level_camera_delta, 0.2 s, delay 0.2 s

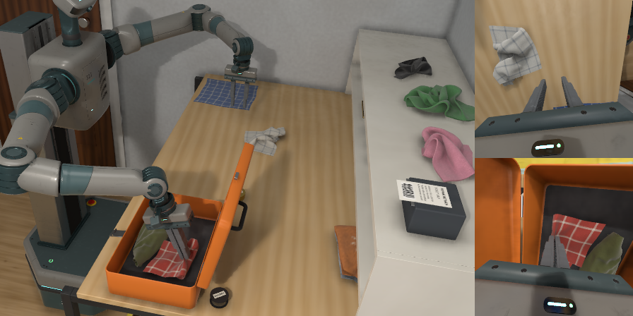R -89 1008 948, 32 95 -5, -93 32 17, 3. L 66 950 1769, 0 100 1, -98 0 18, 40. Base. Camera 1068, 4 57 82, 100 -6 0

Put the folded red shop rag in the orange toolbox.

R519512496501500510497 L500500500500500500500 B500500500
